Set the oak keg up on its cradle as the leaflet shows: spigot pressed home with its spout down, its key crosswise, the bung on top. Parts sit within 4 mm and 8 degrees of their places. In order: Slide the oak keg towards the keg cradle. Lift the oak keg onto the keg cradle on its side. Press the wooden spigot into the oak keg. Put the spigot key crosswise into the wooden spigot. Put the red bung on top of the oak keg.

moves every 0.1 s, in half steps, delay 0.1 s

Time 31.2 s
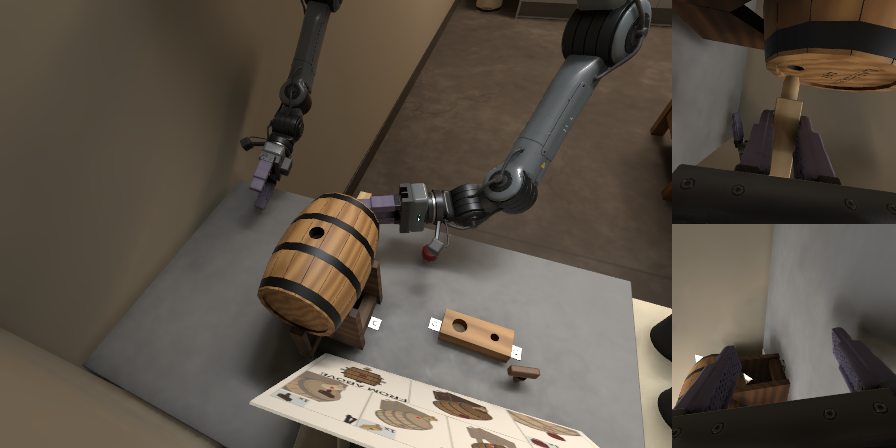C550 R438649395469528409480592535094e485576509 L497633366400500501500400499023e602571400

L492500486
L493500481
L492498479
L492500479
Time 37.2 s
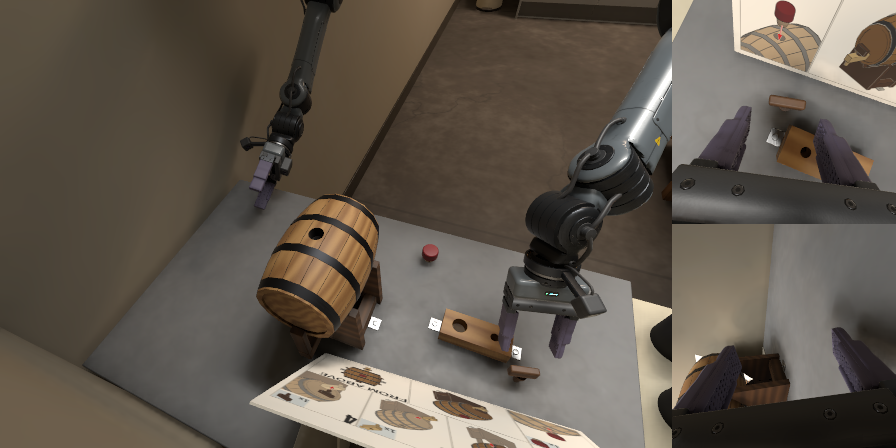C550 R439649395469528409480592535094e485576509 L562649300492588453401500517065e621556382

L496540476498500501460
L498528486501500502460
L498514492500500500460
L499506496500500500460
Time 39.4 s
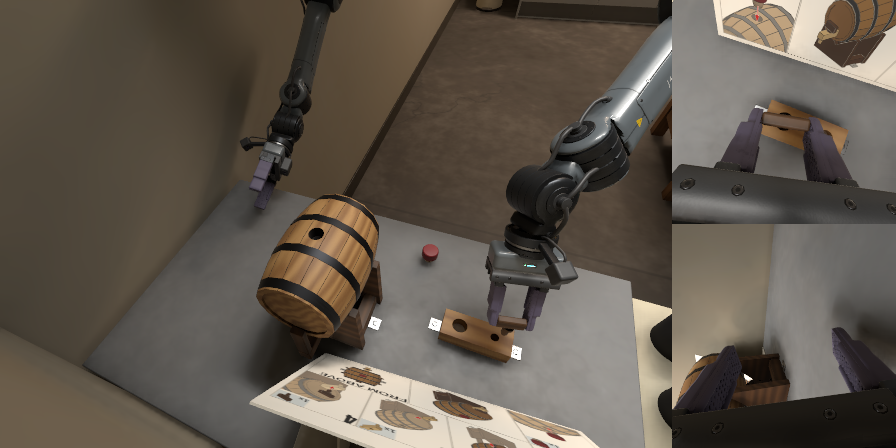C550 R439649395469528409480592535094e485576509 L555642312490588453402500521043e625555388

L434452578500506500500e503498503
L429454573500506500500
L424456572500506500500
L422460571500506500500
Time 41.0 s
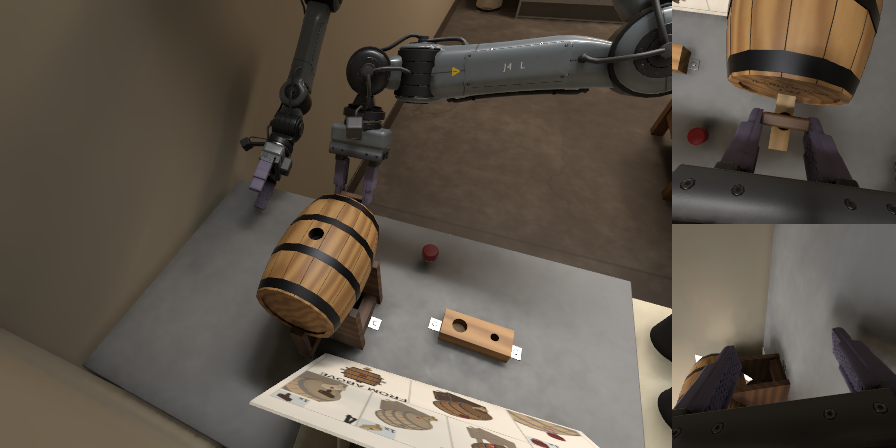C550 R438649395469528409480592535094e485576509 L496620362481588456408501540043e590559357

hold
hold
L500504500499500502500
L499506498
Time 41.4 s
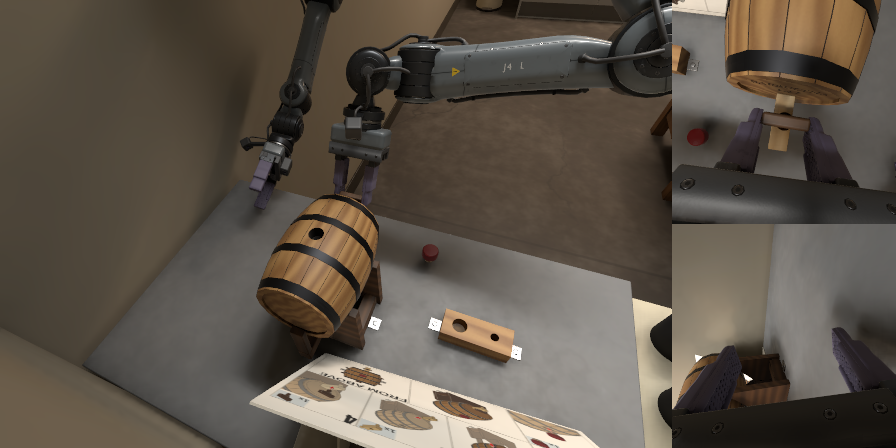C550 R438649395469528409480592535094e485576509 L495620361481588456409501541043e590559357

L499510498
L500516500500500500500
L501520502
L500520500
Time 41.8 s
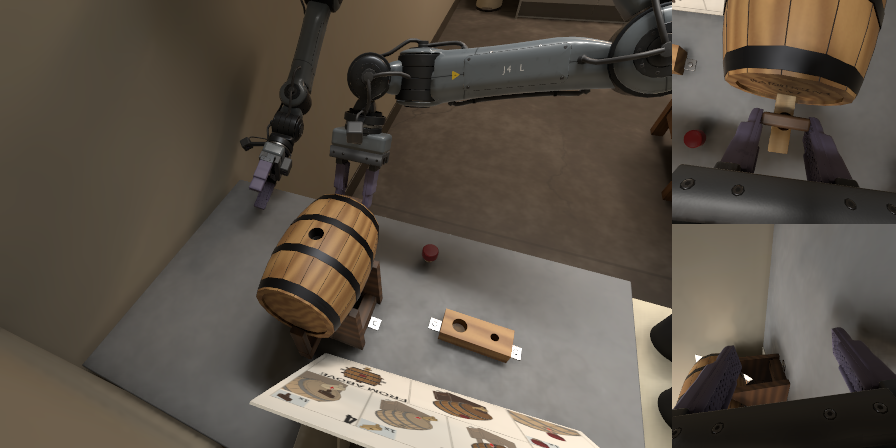C550 R438649395469528409480592535094e485576509 L495622361480587455409500541043e589558356

L500520500
L501518502
L502514499
L500508500
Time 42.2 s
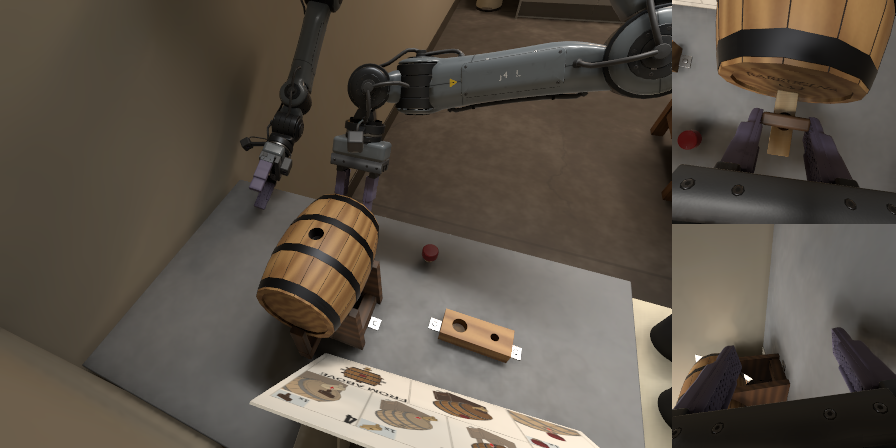C550 R438649395469528409480592535094e485576509 L495626361480587455409500541043e589559356

L500504500
L500502500
hold
hold
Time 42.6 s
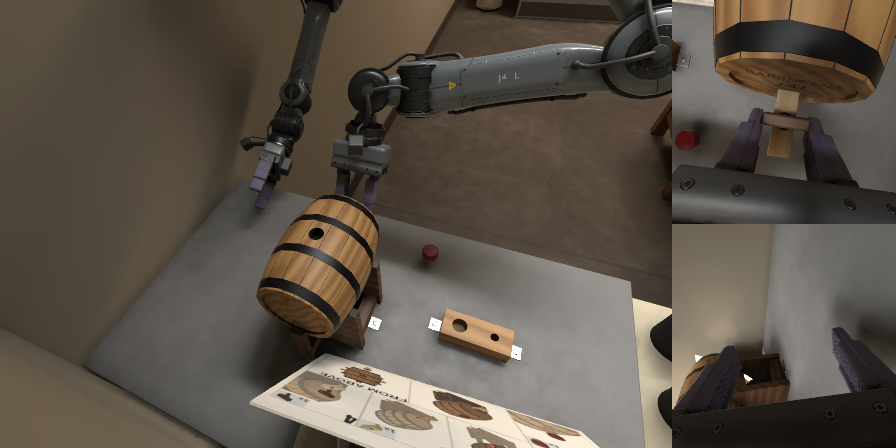C550 R438649395469528409480592535094e485576509 L495628361480587455409500541043e588559356

L500500500500500500516
hold
hold
hold
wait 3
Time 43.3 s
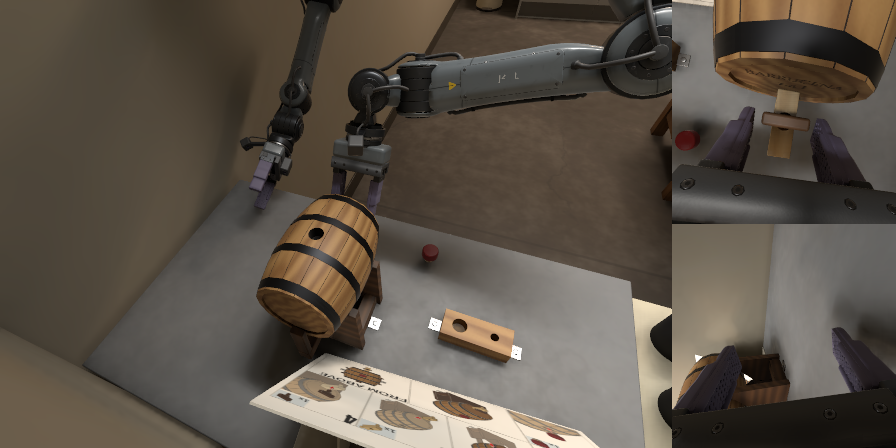C550 R438649395469528409480592535094e485576509 L495628361480587455409500541059e588559356

hold
L505480511
L512464520500500500497
L517474518502494499500
L528494513508488500500
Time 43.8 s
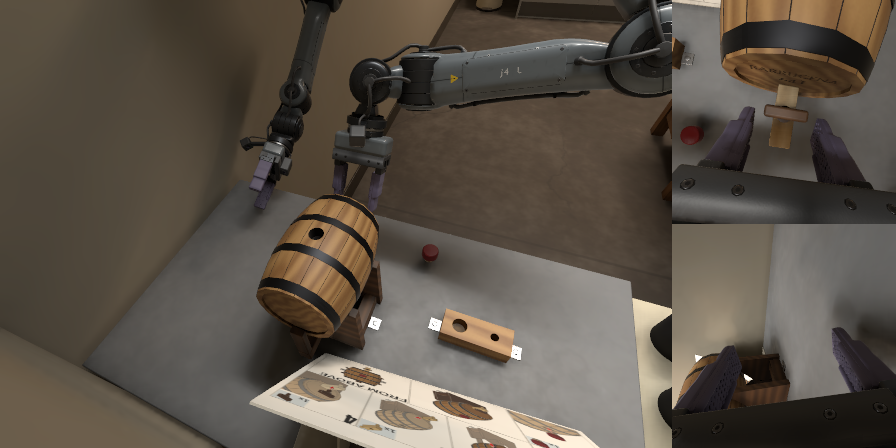C550 R438649395469528409480592535094e485576509 L497624364480587455409500541059e588557354

L554510514515478500500
L576520514519468501500
L588528505521464501500
L592538494520464499500
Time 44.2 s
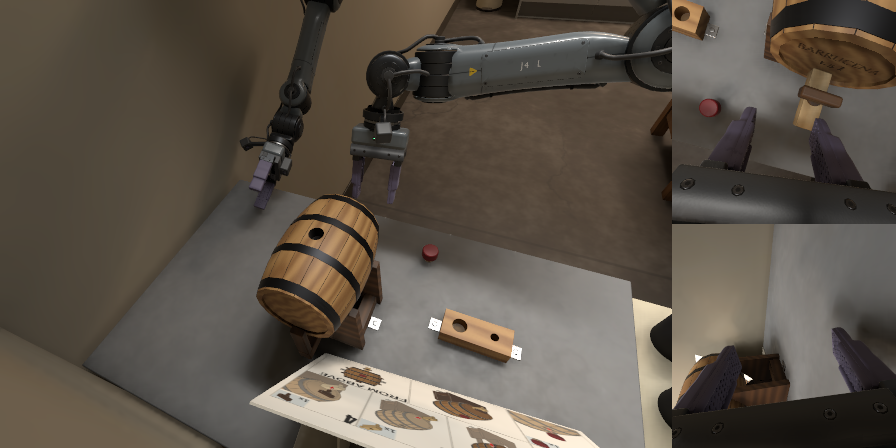C550 R438649395469528409480592535094e485576509 L508625367487591462403496525056e599559361

L587552485518464497500e570524657
L579560478516466498500e536524671
L566568476514466496500
L551572474513468494500
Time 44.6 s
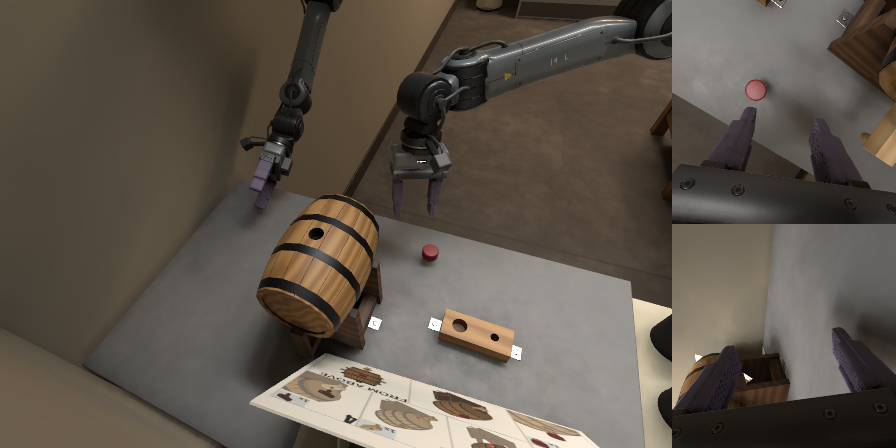C550 R439649395469528409480592535094e485575508 L527635364497597474400496497056e614564396

L529558478510476497500
L513538488506486498500
L505518495502494499500
hold
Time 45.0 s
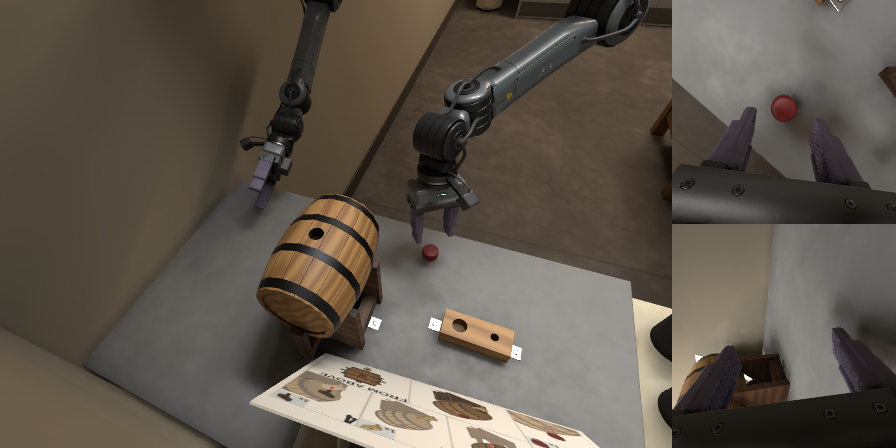C550 R438649395469528409480592535094e485575509 L535648360504598482402500479056e607568414

hold
hold
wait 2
L498500499
hold
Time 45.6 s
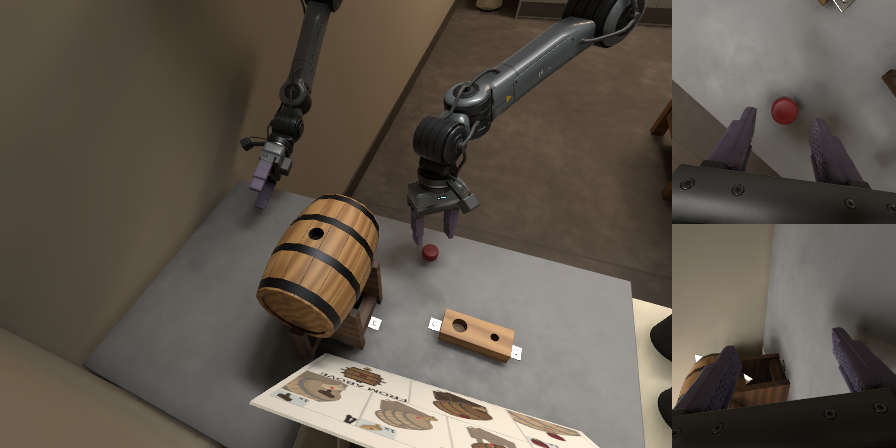C550 R438649395469528409480592535094e485575509 L535649359504598482402500478056e607568414

hold
hold
L501522498
L500542494
L500548494
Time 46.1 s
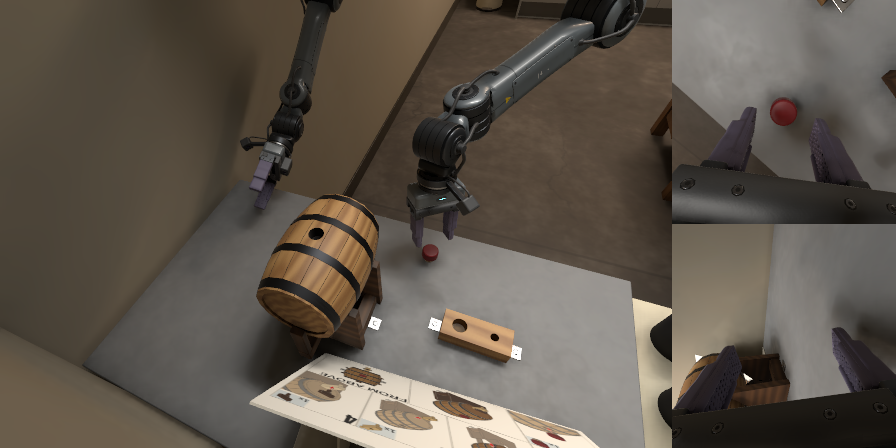C550 R439649395469528409480592535094e485575509 L535652359504598482402500478056e605569414

L502544493500498500460
L502530493500498500460e480508503
L501518496500500500460e486504504
Le494502500
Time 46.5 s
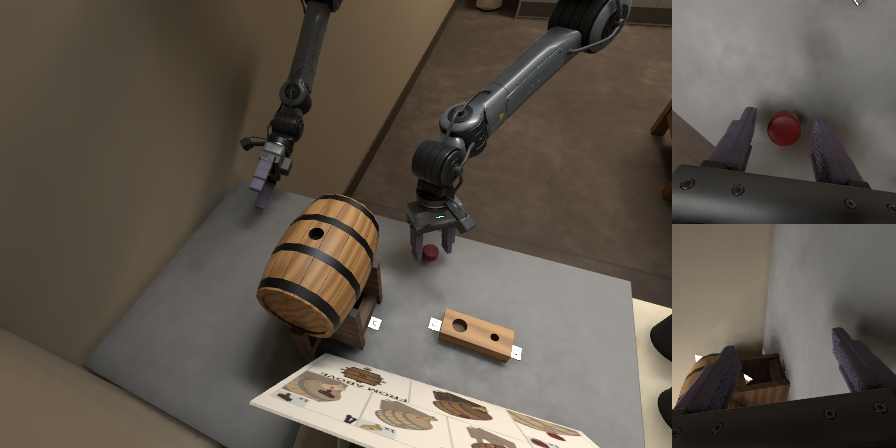C550 R438649395469528409480592535094e485576509 L536660357504598482403500477056e601571415

L500502500500500500460
L500500500500500500462
hold
hold
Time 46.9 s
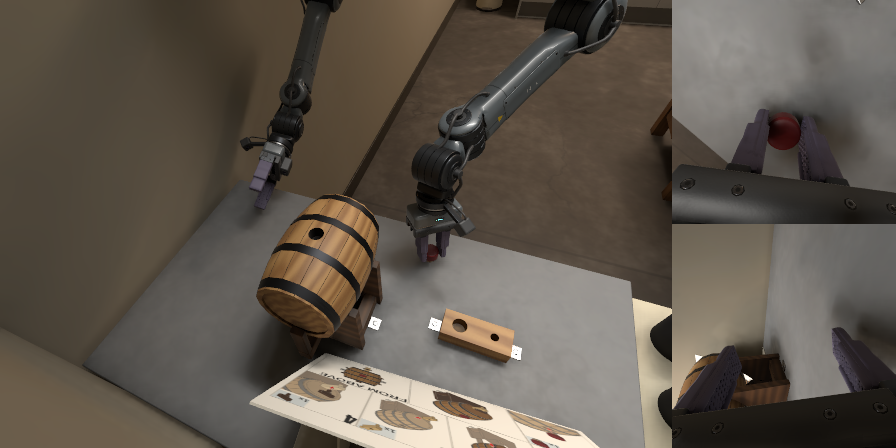C550 R438649395469528409480592535094e485575508 L536661357504598482403500477032e601571415

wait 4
L501476489
L504454478
L505456474500504500500
L504464476500506500500
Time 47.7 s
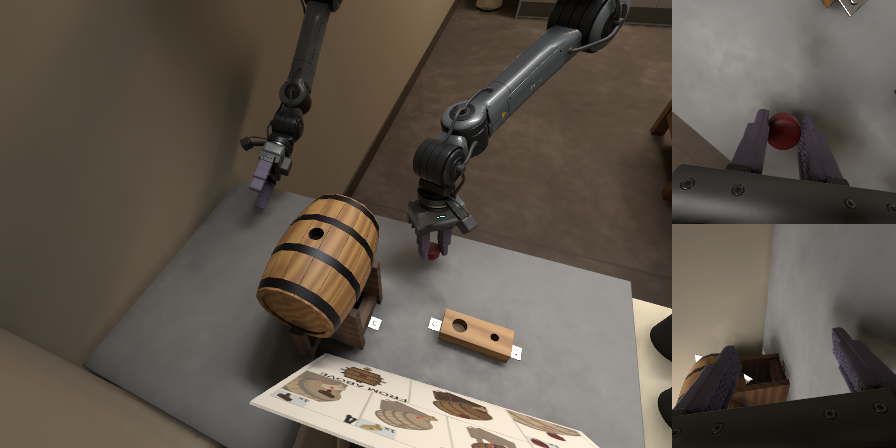C550 R438649395469528409480592535094e485575509 L536656355504598482403500477032e602570415

L501450466500510500500
L496432454500514500500
L484420450500514500500
L471416454500514500500
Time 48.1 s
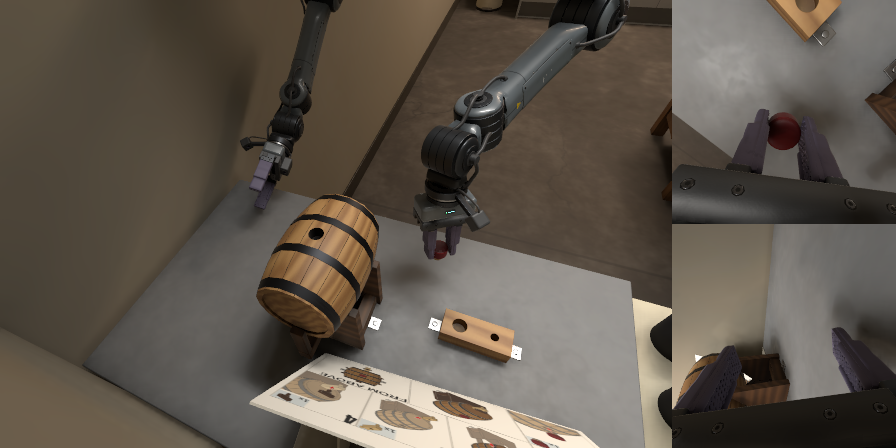C550 R439649395469528409480592535094e485575509 L536644347502598482401500485032e601571415

L457416458500514500500
L450418462501514498500
L443420466501514498500
L436422470500514500500e449512450
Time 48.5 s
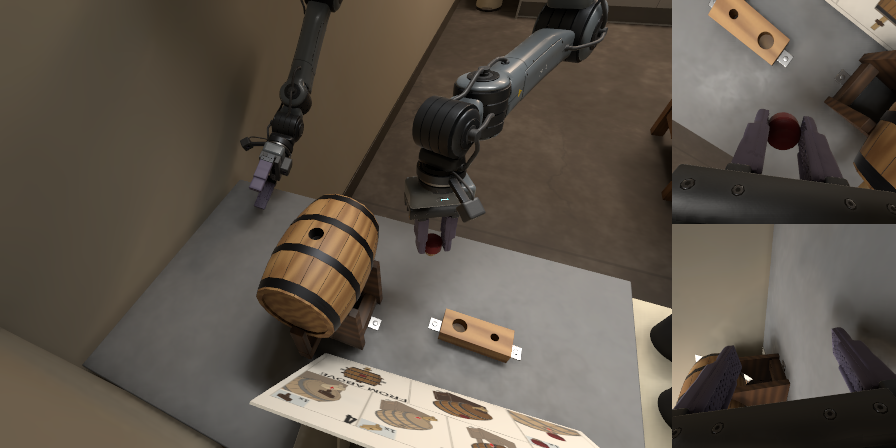C550 R438649395469528409480592535094e485575509 L528625338501598482400500496032e592574411

L431424473500512500500
L429426476500512500500
L423432477500514500500
L418438481500516500500
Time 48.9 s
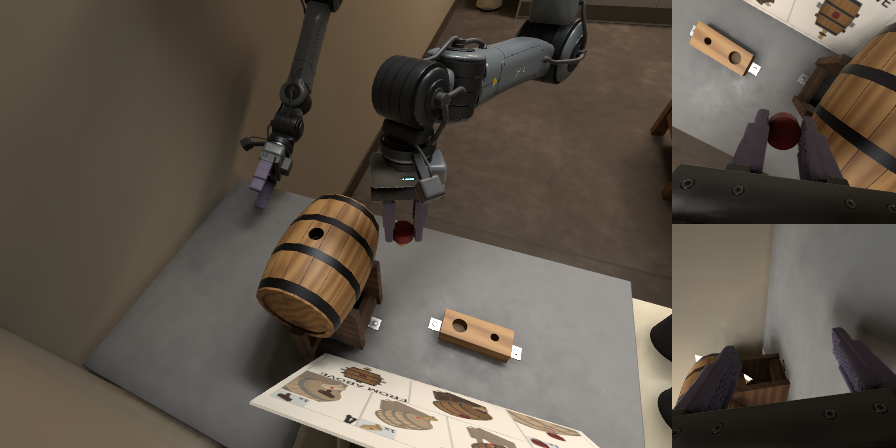C550 R439649395469528409480592535094e485575508 L513608331499598482400500506032e580576399

L416446488500516500500
L413456493499516502500
L419476499499518502500
L429494507500520500500
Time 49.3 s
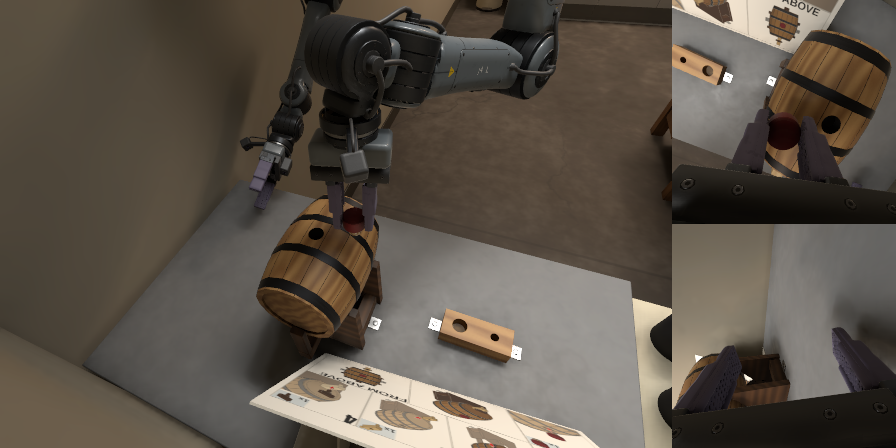C550 R438649395469528409480592535094e485575508 L494596328497598482402500518032e564575389

L449506510500516500500
L469510506498510501500
L486508504
hold
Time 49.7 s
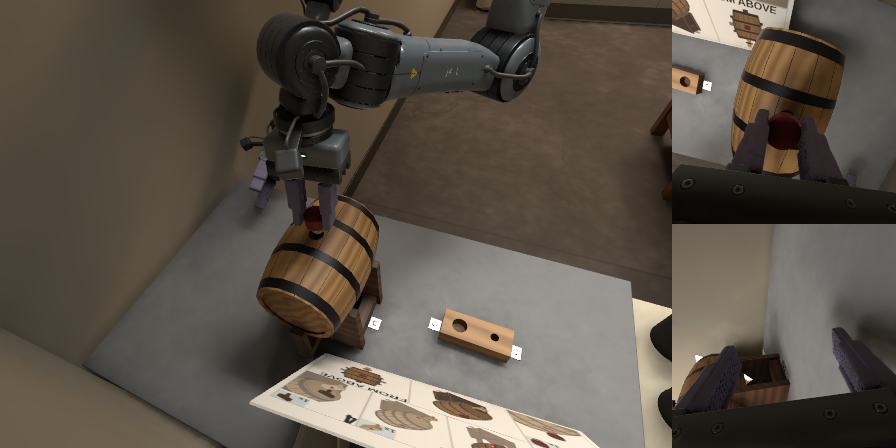C550 R438649395469528409480592535094e485575508 L482596330495598482405501530032e556573386

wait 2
L500500500
L500502500
L500506500
L500512500502500499500
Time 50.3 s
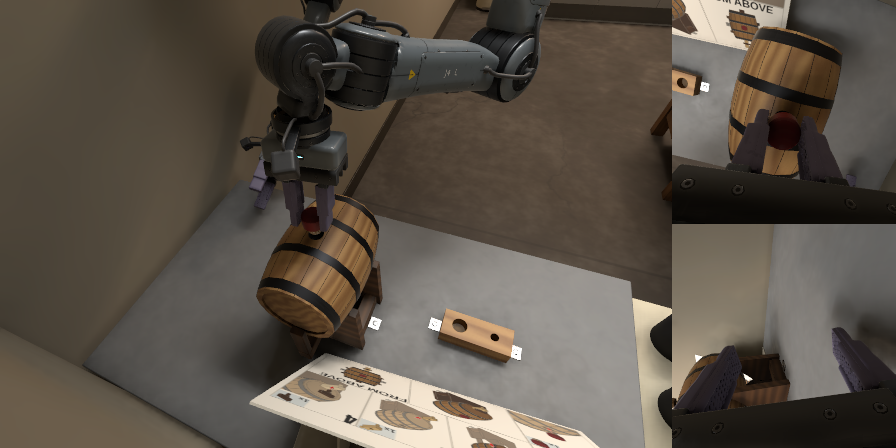C550 R438649395469528409480592535094e485575509 L481597330495598481405500530032e556573386

L500514500
L500516500
L500518500
L500516500
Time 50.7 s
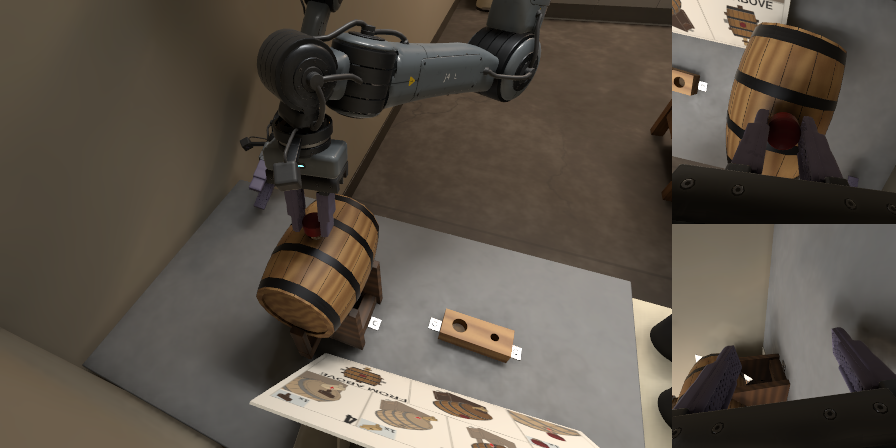C550 R438649395469528409480592535094e485575509 L481601330495598482405500530032e557573387

L500514500
L500510500
hold
hold
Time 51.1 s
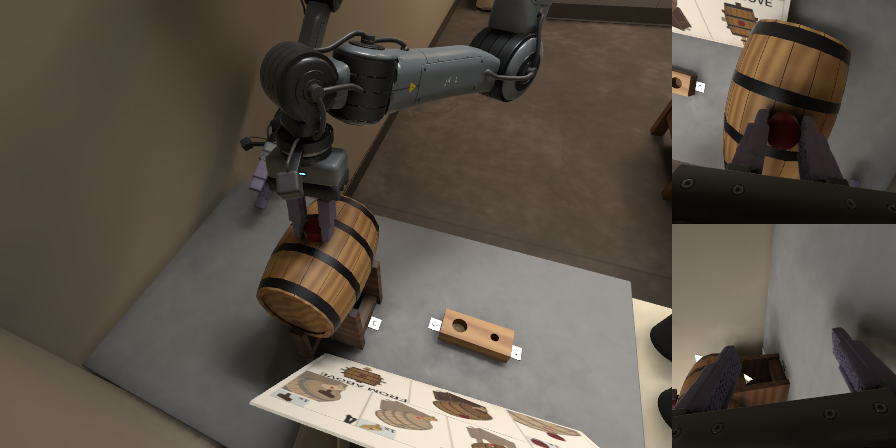C550 R438649395469528409480592535094e485575509 L481603330495598482405500530032e558573387

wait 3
L502502499
hold
hold
L502502499500500500516
hold
hold
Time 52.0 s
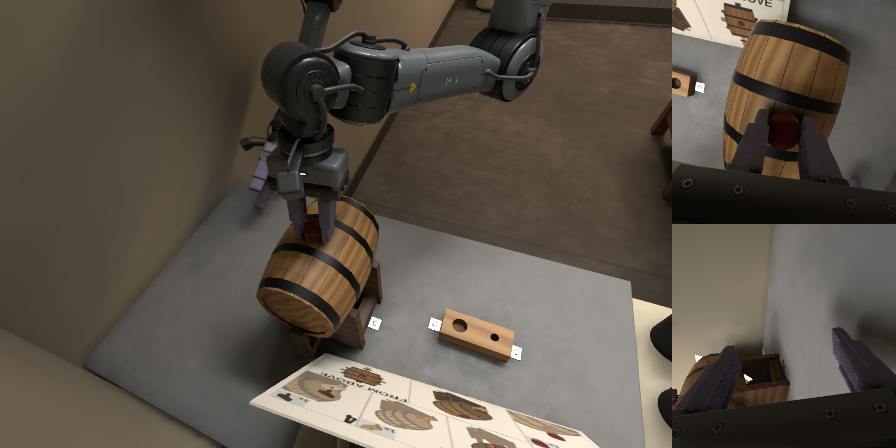C550 R438649395469528409480592535094e485575508 L482603330494598482405500530032e558574387

hold
L500500500
hold
hold
hold
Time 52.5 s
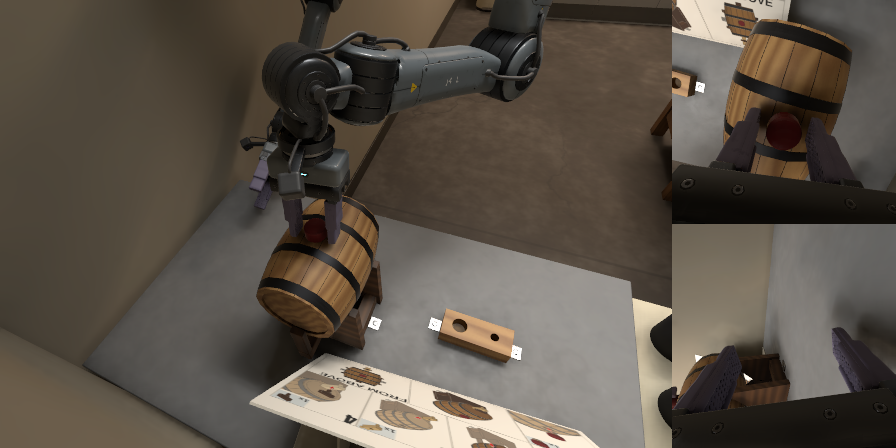C550 R438649395469528409480592535094e485575508 L482603330494598482405500530048e558574387

L501480504
L502462506500500500540
L499462498500500500540
L498470486499500502540
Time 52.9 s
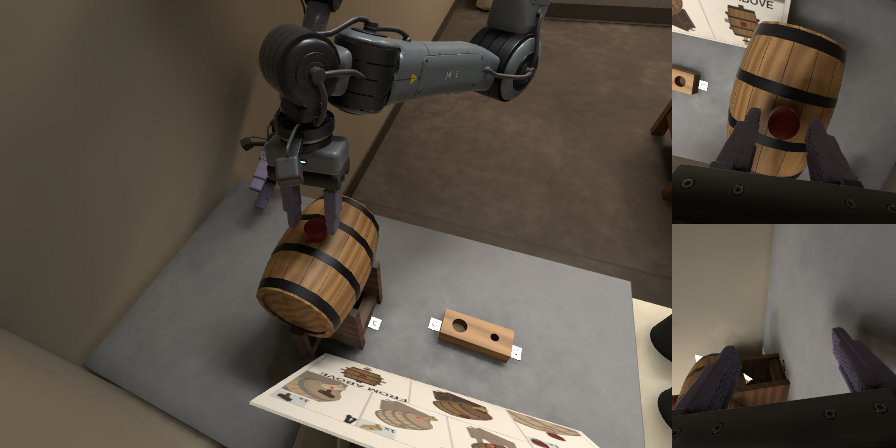C550 R438649395469528409480592535094e485575509 L482597330494598482405500530048e556573387

L495462468497500503540
L491450453497498503540
L490446441497498503536
L490452441497500503500
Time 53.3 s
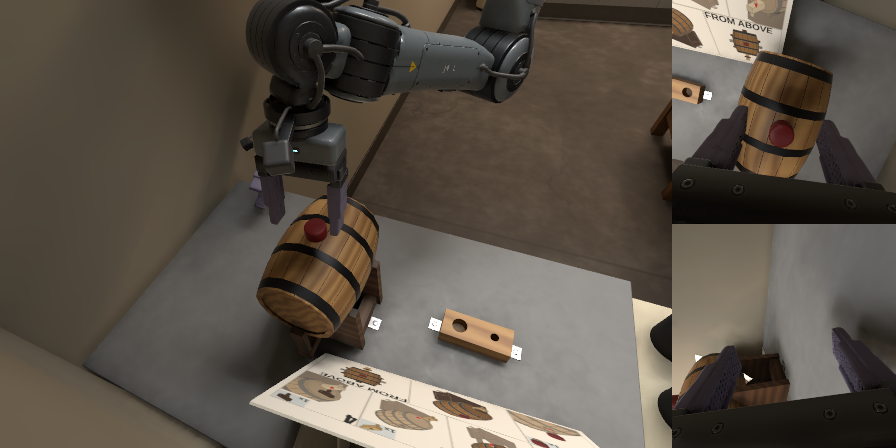C550 R438649395469528409480592535094e485575509 L481589322492598480404498529079e552572384

L494464454
L496476470499498502500
L498488486
L499498496500500500500
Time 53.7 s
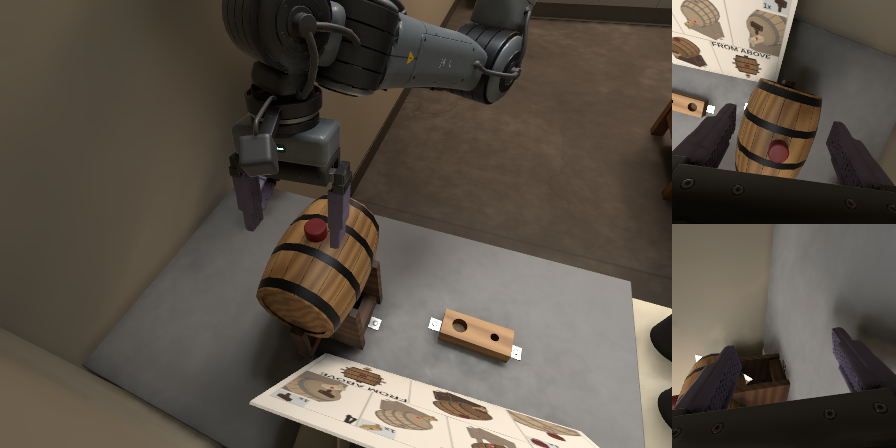C550 R438649395469528409480592535094e485575508 L479581313490597479404497529093e546568378

hold
L500500500
hold
hold
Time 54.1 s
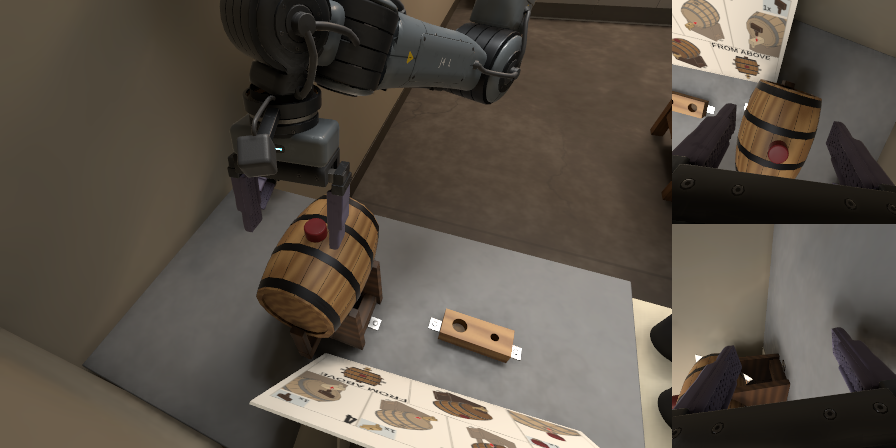C550 R438649395469528409480592535094e485575508 L479581313491597479404497529093e546568377

hold
hold
hold
hold
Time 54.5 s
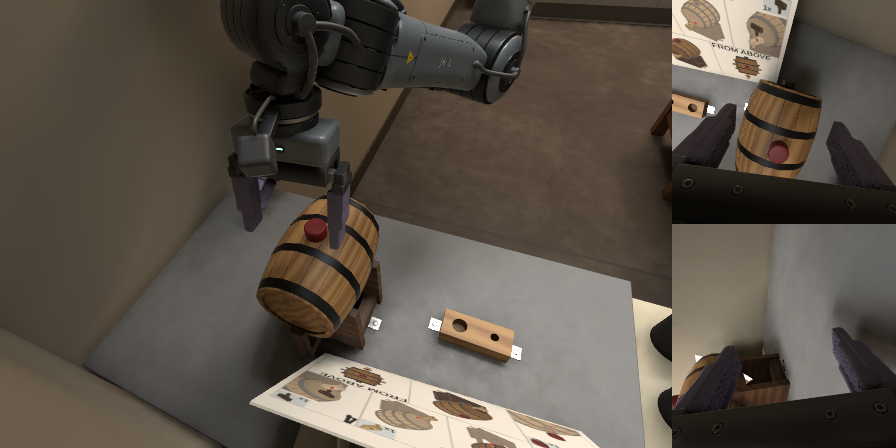C550 R438649395469528409480592535094e485575509 L479581313491597479404497529093e546568377

done
